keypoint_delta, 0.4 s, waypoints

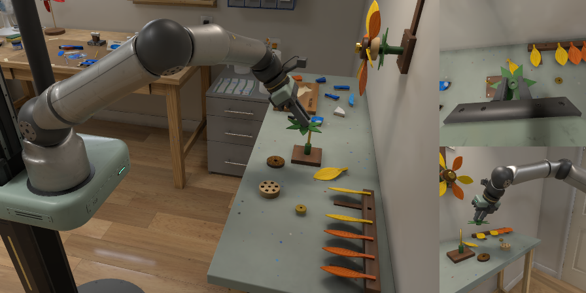R 234 485 917, 61 77 -17, -26 0 -96, 22. Camera 658, 0 53 85, 100 1 0

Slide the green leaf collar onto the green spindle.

R537506568495500479506500520
